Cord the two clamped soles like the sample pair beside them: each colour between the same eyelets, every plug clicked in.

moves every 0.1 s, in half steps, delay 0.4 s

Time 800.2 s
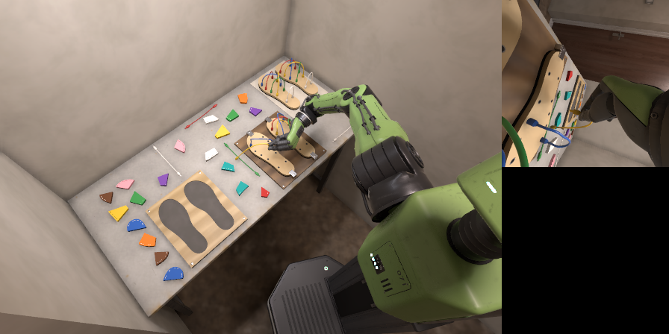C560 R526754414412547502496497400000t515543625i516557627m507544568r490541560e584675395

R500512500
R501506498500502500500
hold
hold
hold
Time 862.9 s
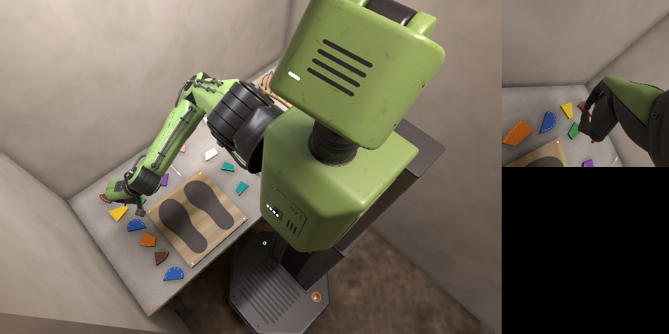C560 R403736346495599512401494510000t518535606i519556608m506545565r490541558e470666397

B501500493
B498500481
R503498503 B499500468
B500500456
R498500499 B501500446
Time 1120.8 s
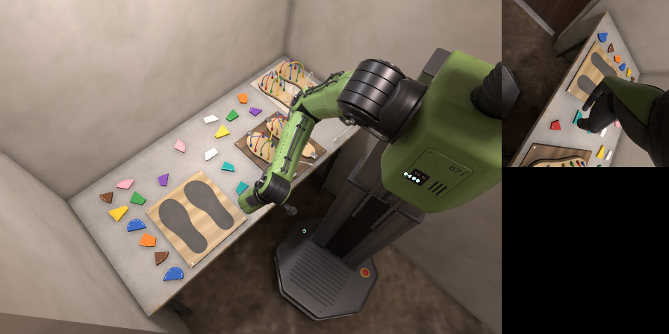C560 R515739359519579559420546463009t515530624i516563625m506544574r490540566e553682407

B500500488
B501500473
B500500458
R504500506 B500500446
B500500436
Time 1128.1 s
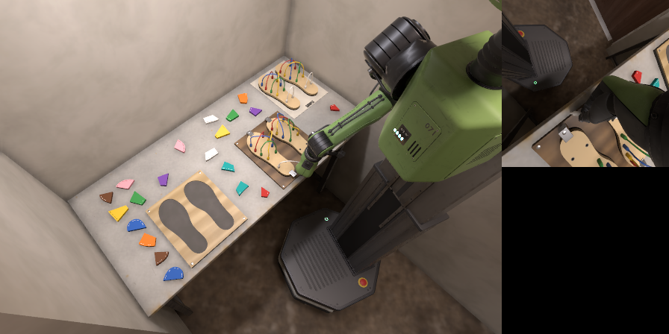C560 R564769404517576563457563435000t515540626i516555626m506544573r490540565e620681420

hold
Rr500501499
hold
hold
Rt500506498i501497499m500500501r500500501
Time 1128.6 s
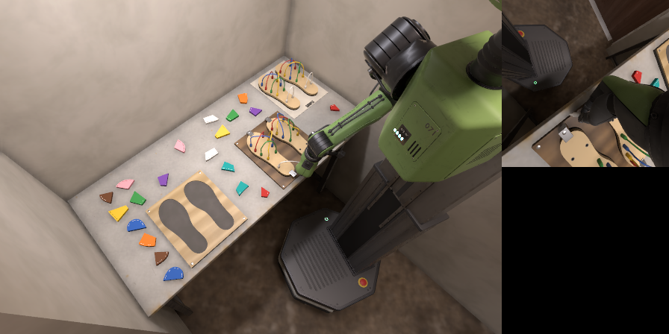C560 R564769404517576563457563435000t515539626i516554626m506544568r490541561e620681420

Rt500500498i500503499m500500504r500499504
Rt499495499i499507499m500500506r500499505
Rt500494499i499507499r500499505
Rt500494500i499506500
Rt500497500i500503500r500500501
Ri500501500
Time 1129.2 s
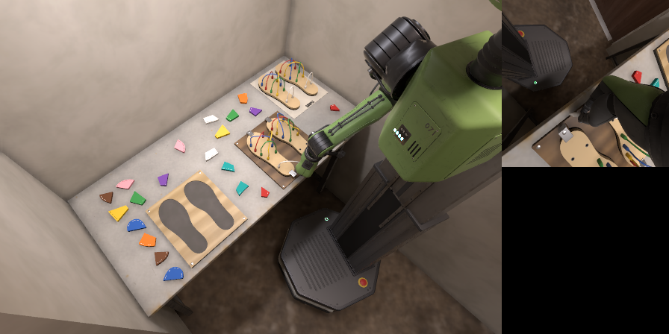C560 R564769404517576563457563435000t515538624i516556625m507544572r490540564e620681420

Rt500501500
hold
hold
R499500502
R499502502t500504500i500497500
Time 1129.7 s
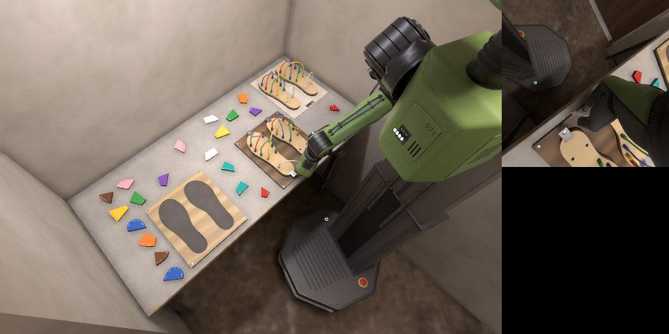C560 R564769404517576563457563435005t515532624i516561625m507544574r490540566e620681420

Rt500505500i500496500
Rt500505500
Rt500505500i501496500
Rt500504500i501496500
Rt500505500
Rt500506500i500495500
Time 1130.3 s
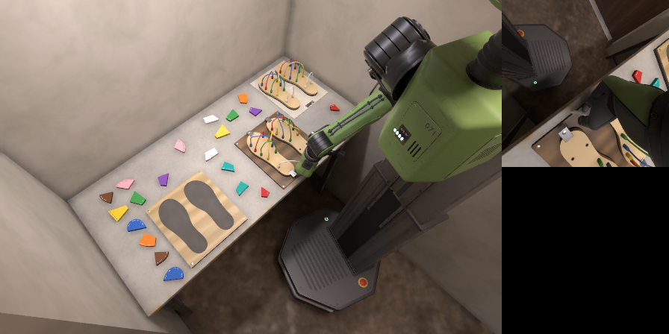C560 R564769404517576563457563436000t515537624i516558625m507544574r490540566e620681420

Ri500495500
Rt500507499i501493499
Ri501492498
Rt500506498i501493498
Rt501513496i502487496m500500498r500500498
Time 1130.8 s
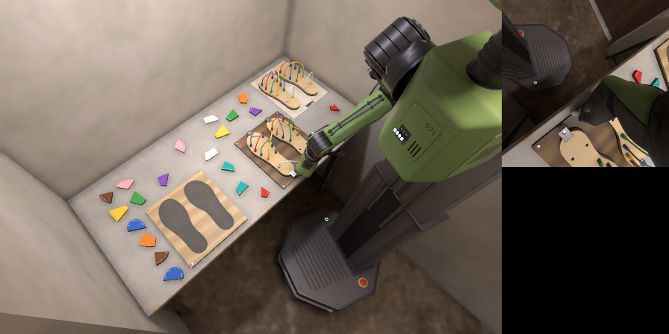C560 R564769404517576563457563436000t515541625i516556626m507544574r490540566e620681420

Rt501516495i503485495m500500497r500500497
Rm500500497
Ri502487495m500500497r500500497
Rm500500497r500500497
Rm500500497
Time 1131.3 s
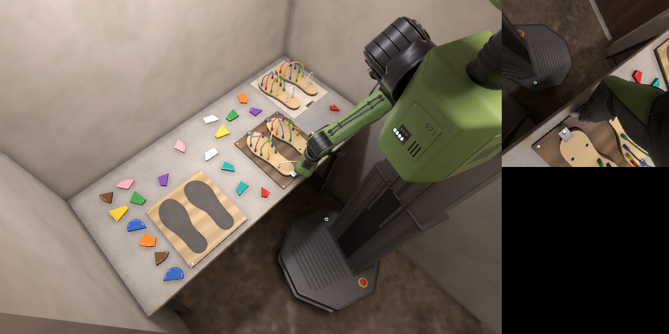C560 R564769404517576563457563436000t515541626i516553626m507544573r490540565e620681420

Rm500500497r500500497
Rm500500497
Rm500500497r500501498
Rt501511496i501490496m500500499r500501500
Rt501501499i500500499m500500504r500500504
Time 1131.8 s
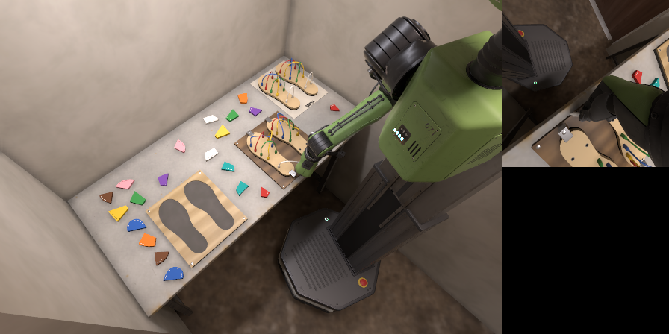C560 R564769404517576563457563436000t515542626i517552626m507544568r490540561e620681420

Rt501492499i499508500m500500506r500499506
Rt501490499i499510500m500500506r500499506
Rt500490499i498510500m500500505
Rt500495500i499507500r500500502
Ri499505500
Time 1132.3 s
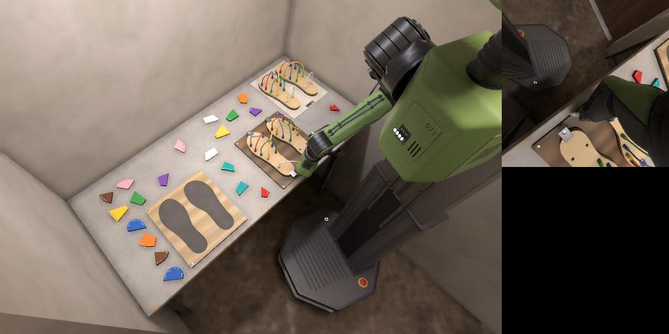C560 R564769404517576563457563436000t514541625i517552625m507544568r490541561e620681420

hold
Ri500501500
hold
Ri500499500
hold
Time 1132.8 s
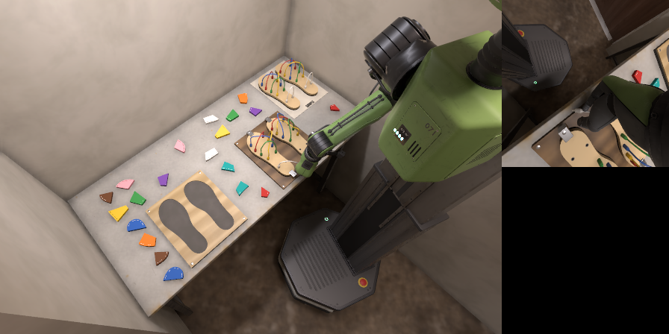C560 R564769404517576563457563436007t515532625i515564625m507544574r490540566e620681420

Ri500498500
Ri500498500
Ri500498500
hold
Ri500499500
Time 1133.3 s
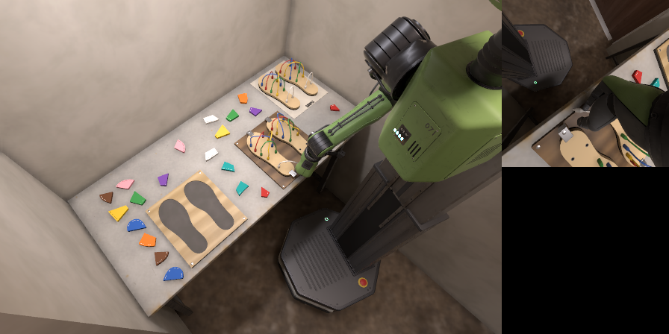C560 R564769404517576563457563436007t515532625i515564625m507544574r490540566e620681420

Ri500499500
Rt500498500i500502500
R501498498
R501494494i500503500
R499488488i499502500
R499486488498500499500i499502500
R499486488
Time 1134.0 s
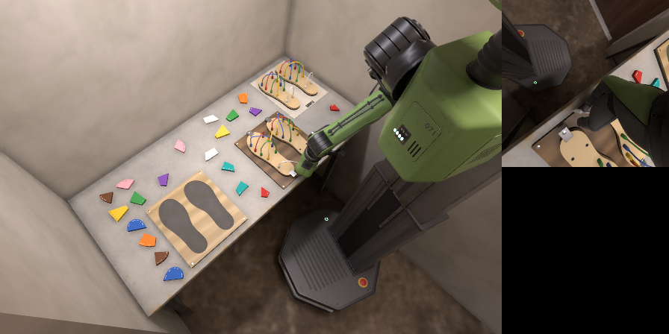C560 R564769404517576563457563435008t515531625i515562625m507544574r490540566e620681420

R501488489
R500490491
R500492496
hold
R500500500500500500500
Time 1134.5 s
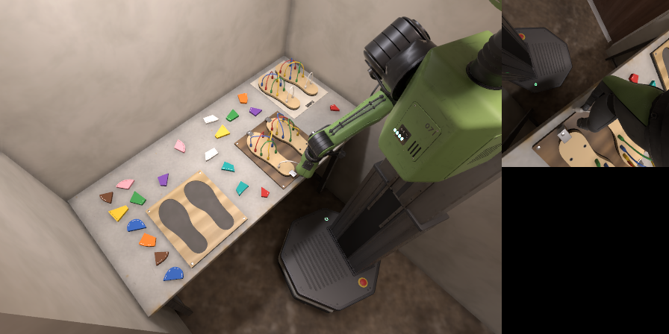C560 R564766401517576562457563435009t515530625i515565625m507544574r490540566e621681419

hold
Ri500499500
hold
R500498500
R500494500
R503488503
R505480504502500501500
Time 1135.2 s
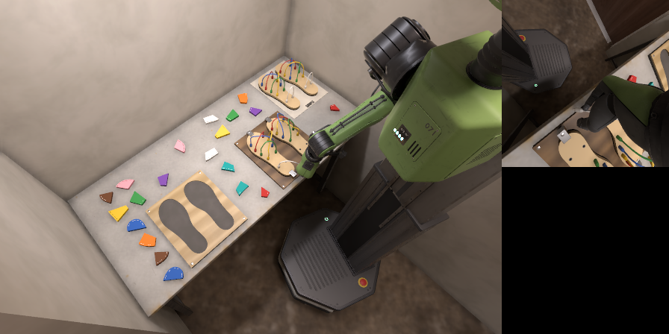C560 R564765401517577562457563435009t515530625i515564625m507544574r490540566e621681419

R509472509
R513464510502500501500
R513464510502500501500
R511470510
R507478508502500501500
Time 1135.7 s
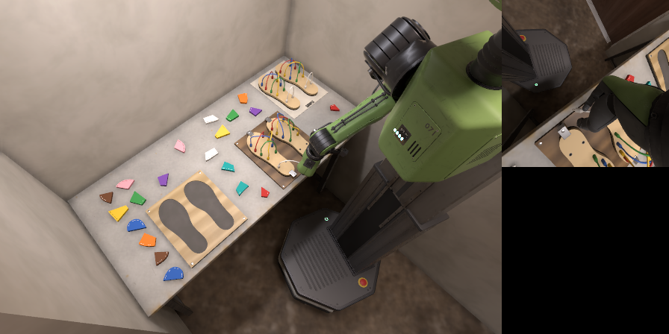C560 R565761402517576563457563435009t515530625i515564625m507544574r490540566e622679421

R506486507
R503492503
R503496503
R502496501
R500498500
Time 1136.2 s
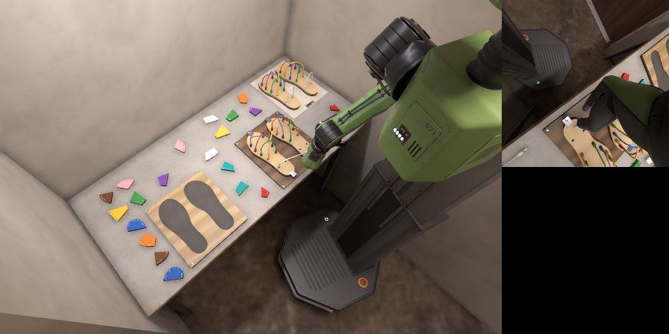C560 R567754404516576563457563436009t515530625i515564625m507544574r490540566e625674426

hold
hold
R497506503502492496500
R496512505504482495500
R494518508505472494500
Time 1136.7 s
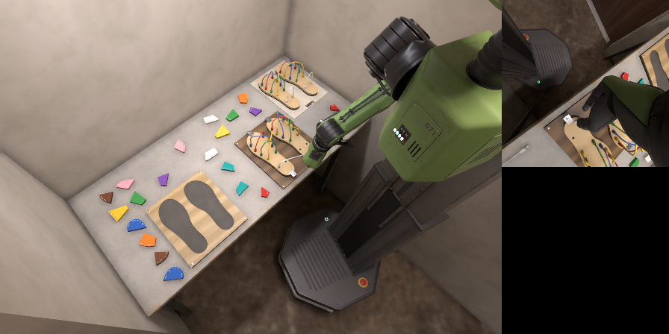C560 R568753405516576563457563436009t515530625i515564625m507544574r490540566e625674426

R493522510506468492500
R492522512507464490500
R492522512507464490500
R492520512506470492500
R493516510505476494500
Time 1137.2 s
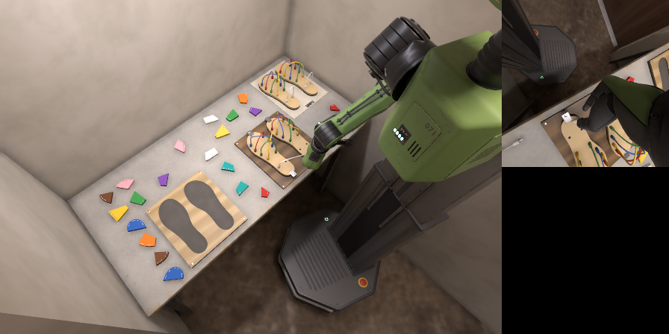C560 R566756407508572568472567432009t515530625i515564625m507544574r490540566e623676424

R497512507503484495500
R498508504502490496500
hold
hold
R500500500
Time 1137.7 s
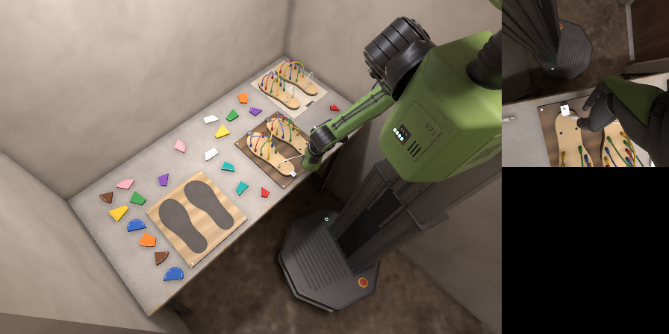C560 R564761410495569572494572431009t515530625i515564625m507544574r490540566e621678423

hold
Rt500502500
R500504504498498504500t500506499i501495499m500500499r500500499
R501508507497496507500t500502500i500498500m499500500r500501500
R503510508497496507500t500505499i500496499r500500499
R504510506497496507500t500499500i500501500m500500501r500500501
R502506505497496505500
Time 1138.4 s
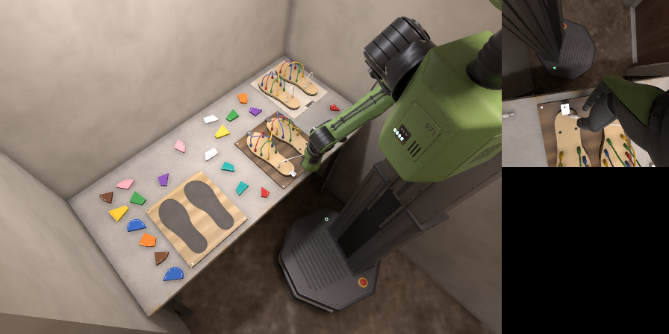C560 R564762410493569572496572431007t515532625i515563625m507544574r490540566e621678423

R501504503i500501501
hold
Rt500499500
hold
hold
